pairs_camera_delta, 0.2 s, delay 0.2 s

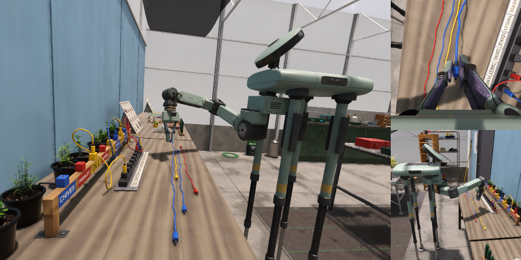R -135 47 1081, 2 100 -10, -93 -2 -36, 12. Base. Camera 1174, 8 -98 -16

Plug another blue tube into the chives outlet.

position x=-9 y=-41 z=-57 rotation rx=-20.1 ry=-8.9 rz=-12.1 grip=-12 | base forward=+0 left=+0 turn_left=+0.0
